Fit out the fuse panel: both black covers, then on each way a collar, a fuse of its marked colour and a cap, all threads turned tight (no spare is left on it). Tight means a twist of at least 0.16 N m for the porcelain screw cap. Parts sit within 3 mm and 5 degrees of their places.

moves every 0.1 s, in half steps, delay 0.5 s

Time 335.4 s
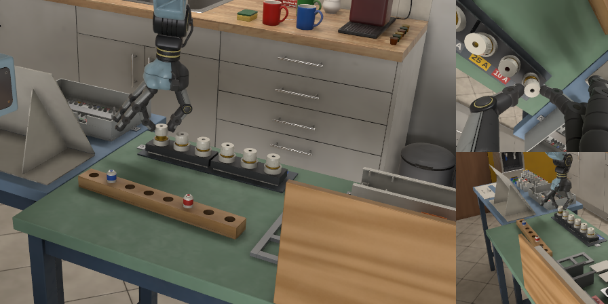C525 R468665638492600500400492503027t500474675i530608670m500524678r470606671e465520551

R497500497500598500500m500483494r500497501
R497500497500598500500i500497501
R497500497500598500500i500496502r500497501
R496500499500598500500r500496502
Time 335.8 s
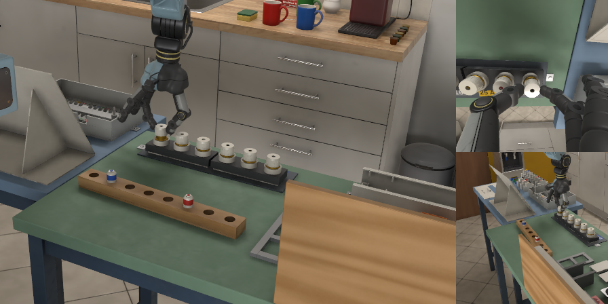C525 R468665637494600505425492565027t500474675i530601674m500524678r470602674e459514554

R496500499499600499500
R496500499499602499500
R494500500500604500500
R496498501500604500500
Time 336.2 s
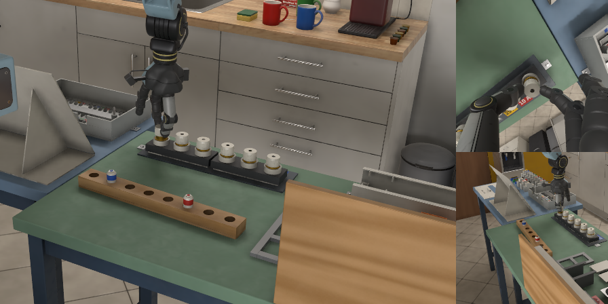C525 R468665637498600508478492597027t500474675i530597675m500525678r470599674e449508559

R496498501499602501500
R496500501500602500500
R496500501500602500500
R497498503499600499500
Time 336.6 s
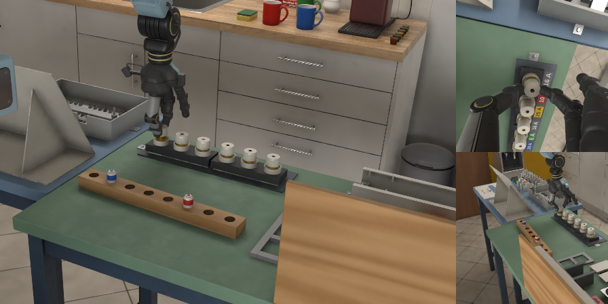C525 R468665637504600507558492581027t500474675i530594677m500525678r470596676e435506565

R497498503499598501500
R497498503500598500500
R499498501500598500500
R499498501500596500500
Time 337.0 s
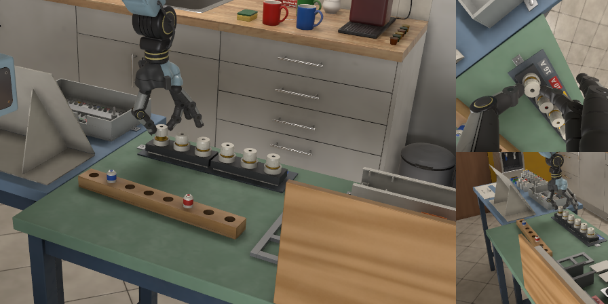C525 R467666637507600503595492529027t500474675i530594677m500525678r470596676e421509571

R500500503500594500500
R500498503500594500500
R501500501500594500500
R500500500500596500500e473536510
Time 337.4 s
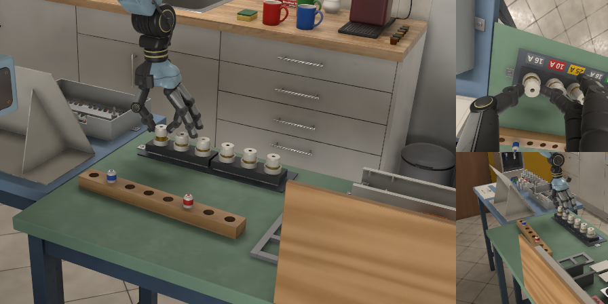C525 R467666637507600497591492458027t500474675i530594677m500525678r470596676e411515575

R501500499500600500500e452550512
R501500499501600501500t500508498m500487496r500499500e442564514
R500498500501588501500t500503499m500496499e461550509
R500498500500570500500t500500499m500501500r500501500
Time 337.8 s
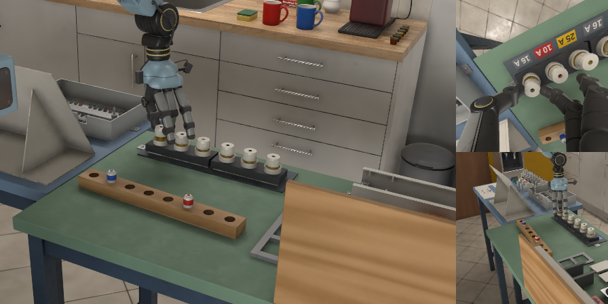C525 R467666637503600493535492407027t500474675i530594677m500525678r470596676e405521577

R501500499500540500500t500500499r500501500
R501502499500514500500t500499500m500501500
Rt500499500m500501500
R501500499t500497500m500503500
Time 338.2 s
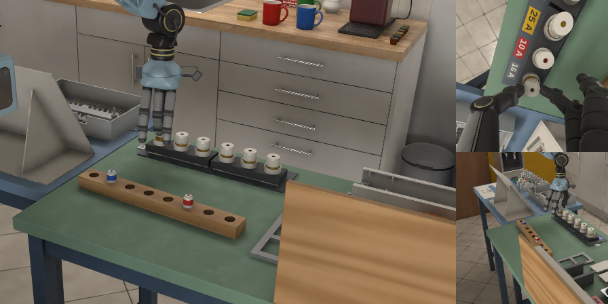C525 R467666637498600493469492405028t500473676i530594677m500525678r470595676e396532579

Rt500496500m500505500
Rt500496500m500503500
Ri500510495r500509495
R500498500500486500500i500517491r500516491
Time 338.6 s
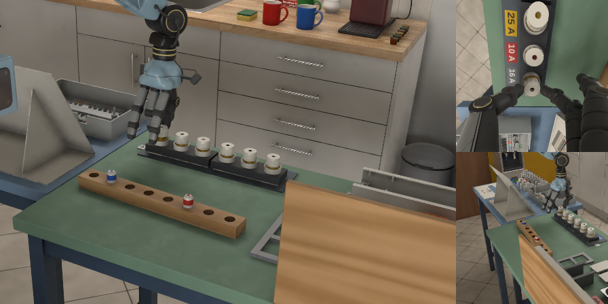C525 R467666637497600493458492410031t500472675i530594677m500526678r470596676e396533579

R501496499500458500500i500523486r500520487
R500494497500432500500i500519487r500516489e516474498
R500494497500416500500i500512491m500501500r500513490e538450492
R500494500500410500500i500507494r500509493e548442488
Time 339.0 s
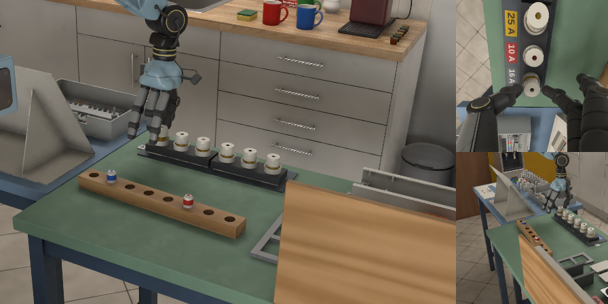C525 R468666637497600493458492410038t500468676i530596676m500530678r470597676e396533579

R500494500500406500500i500504496
R499496499500406500500
R496498499500406500500i500504496r500501499
R499500499501406499500
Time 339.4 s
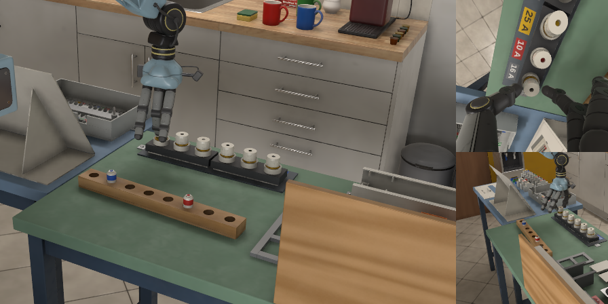C525 R467665637500600492500492400039t500468676i530620661m500530678r470619662e399527578

R500500497501406499500i500505496
R500500497500406500500i500505496
R500498497499406499500
R501500499500406500500i500501499
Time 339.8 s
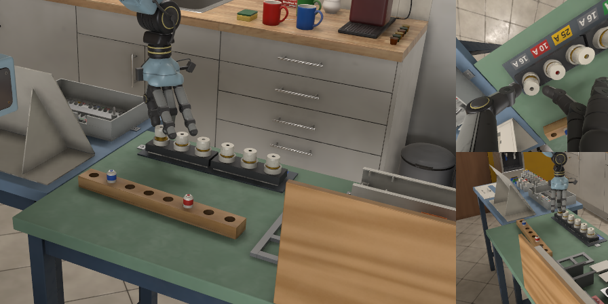C525 R467664637505600494570492429040t500467676i530621661m500531678r470624657e405519576

R500498497500404500500
R503500497500402500500
R501500499500402500500
R501500499500402500500
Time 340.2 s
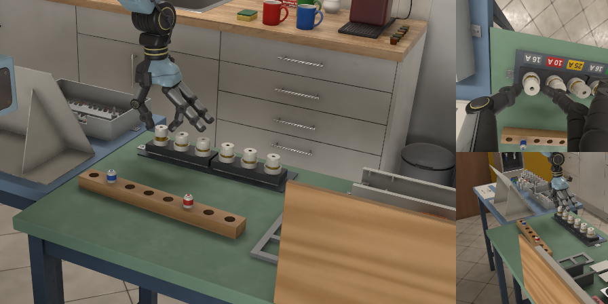C525 R467664637508600498598492482040t500467676i530624657m500531678r470625657e411512574

R501500499500400500500
R503500497499398501500
R503498497499398501500
R503498500501398501500
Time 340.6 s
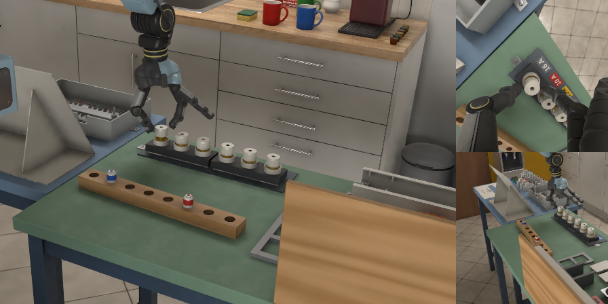C525 R467664637507600504586492551040t500467676i530623658m500531678r470625657e422507570

R501500499501398501500
R503500500499398501500
R503500500499400501500
R501500501501402501500
